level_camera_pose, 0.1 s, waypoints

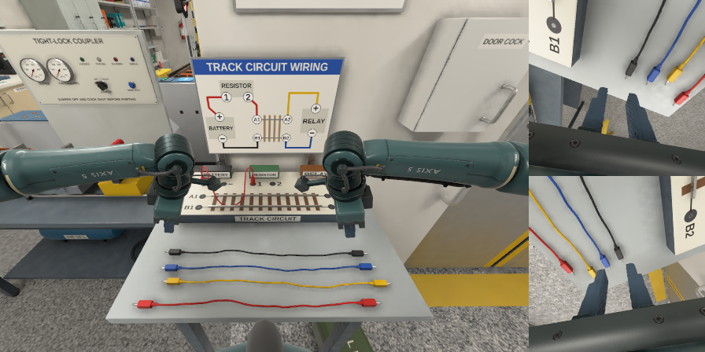R 194 371 302, 31 95 6, 14 -11 98, 26. L -228 385 326, -32 94 7, 12 11 -99, 26. Base. Head 0 37. Camera 1318, 0 60 80, 100 0 0
R548593326531595506514489598026 L443596332468594507512511401026 B500500500 E500500

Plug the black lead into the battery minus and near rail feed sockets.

R555599325542591502508494600026 L445601328456590504505507400026 E498499
